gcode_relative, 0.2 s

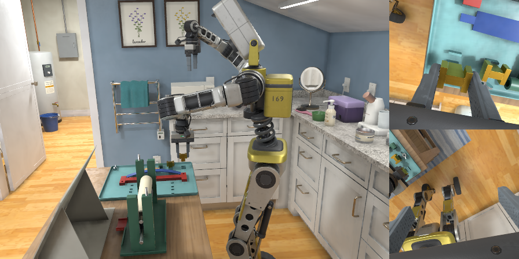R 381 -238 481, 0 0 -100, 0 -100 0, 110. L 374 2 76, 0 0 -100, 94 34 0, 37. Base. Camera -62 1388 635, 25 -93 -28, -97 -25 -2

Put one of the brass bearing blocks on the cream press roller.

T2 G91 G1 X0.0 Y-0.1 Z10.3 A0.0 B0.0 C0.0 S0.0
